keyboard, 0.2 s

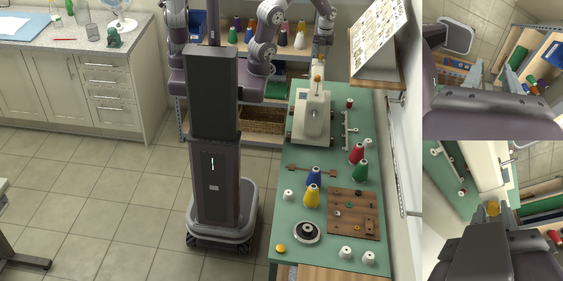R 494 1108 1821, -1 100 -1, -94 0 34, 36. L -195 993 1977, -1 99 14, -1 -14 99, 44. Base. Camera 1418, -3 67 74, 100 4 0

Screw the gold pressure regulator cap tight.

R> d1 q22
